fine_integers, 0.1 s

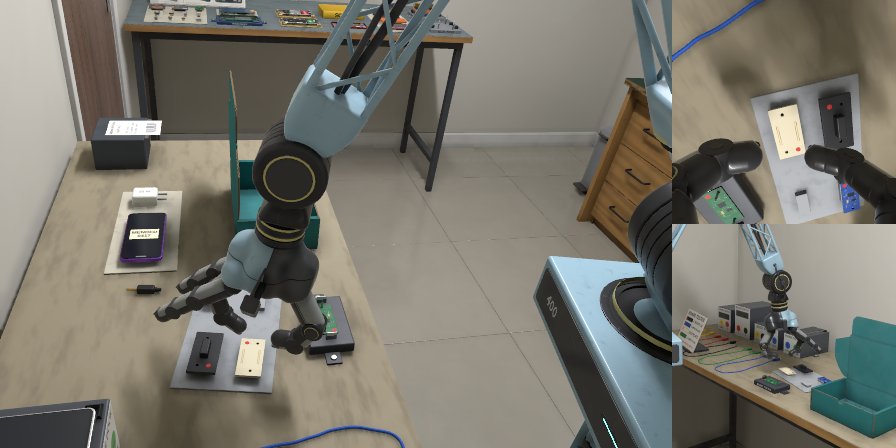R 567 -41 69, 13 -1 -99, 96 -23 13, 36, tips 0 -31 158, 30 125 157, 0 28 160, -30 124 157. Base. Camera 504 498 624, -4 -83 -55, -100 -1 9
56723,-4112,6919,23916,18881,1497,3594,0,-3090,15778,3034,12491,15675,0,2834,16038,-3034,12442,15702,0,0,0

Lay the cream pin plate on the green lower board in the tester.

57583,-3098,5102,21965,21623,1077,3617,0,-3108,15812,3034,12476,15689,0,2844,16029,-3034,12453,15691,-17,0,-1
